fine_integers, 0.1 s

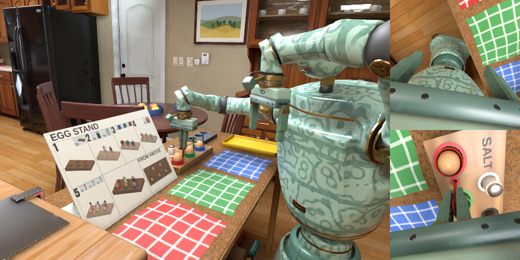R 433 -421 881, 0 0 -100, 63 -77 0, 7. L 348 13 1063, 0 0 -100, 0 -100 0, 110. Base. Camera 788 571 1252, -37 -89 -28, -93 37 4
43326,-42118,88098,-29568,-10529,-3,668,34830,1281,106345,-31415,-5,10,11000,0,0,0

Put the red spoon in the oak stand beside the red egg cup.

43289,-42248,87641,-29573,-10525,-18,648,34800,1271,106352,-31415,-3,1,11000,-2,-6,1
